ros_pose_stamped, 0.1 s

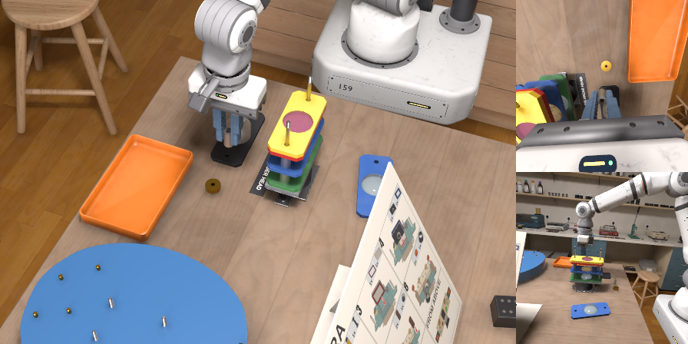R 535 -159 101, 1 1 -100, -3 -100 -1, 15. Camera 1325 142 1011, -61 -19 -76, -32 95 2
pose: {position: {x: 0.5348, y: -0.1591, z: 0.1013}, orientation: {x: -1.000, y: 0.015, z: -0.004, w: 0.003}}
gripper: {position: 0.0147}

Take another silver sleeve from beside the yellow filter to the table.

pose: {position: {x: 0.5320, y: -0.1706, z: 0.0531}, orientation: {x: -1.000, y: 0.016, z: -0.004, w: 0.002}}
gripper: {position: 0.0000}
